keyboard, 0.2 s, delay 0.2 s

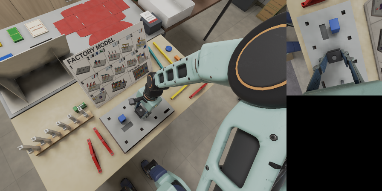R 59 687 205, -13 99 -10, -64 -1 77, 53. Base. Camera 741, 10 92 39, 99 -10 0

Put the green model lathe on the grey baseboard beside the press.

> r6 z10
